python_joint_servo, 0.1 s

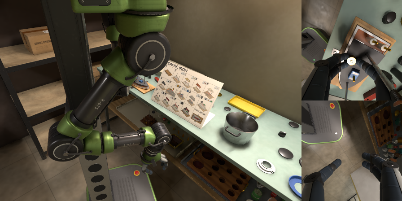R joints -3 -48 130 0 -104 1, 161 -217 2, 31 1 -95, 95 4 31, 49, tips 0 -34 146, 12 32 147, -12 32 147. L joints 68 -10 115 14 -68 159, 248 562 55, 0 0 -100, 68 73 0, 16, tips 0 19 145, 12 -15 146, -12 -14 147. Torso joints 677. Base. Camera -56 -688 775, 27 76 -59, 95 -30 4
right.servo_j([-0.053, -0.841, 2.274, 0.003, -1.818, 0.014])
right.gripper.move(0.049)
right.move_thumb(0.000, -0.034, 0.146)
right.move_index(0.012, 0.032, 0.147)
right.move_middle(-0.012, 0.032, 0.147)
left.servo_j([1.178, -0.169, 2.013, 0.242, -1.192, 2.776])
left.gripper.move(0.016)
left.move_thumb(0.000, 0.019, 0.145)
left.move_index(0.012, -0.015, 0.146)
left.move_middle(-0.012, -0.014, 0.147)
torso.move(0.677)
base.move(0.000, 0.000, 0.000)

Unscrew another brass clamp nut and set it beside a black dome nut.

right.servo_j([-0.054, -0.841, 2.274, 0.004, -1.818, 0.015])
right.gripper.move(0.050)
right.move_index(0.012, 0.033, 0.147)
right.move_middle(-0.012, 0.033, 0.147)
left.servo_j([1.262, -0.112, 1.958, 0.555, -1.423, 2.228])
left.gripper.move(0.019)
left.move_index(0.012, -0.017, 0.147)
left.move_middle(-0.012, -0.015, 0.146)
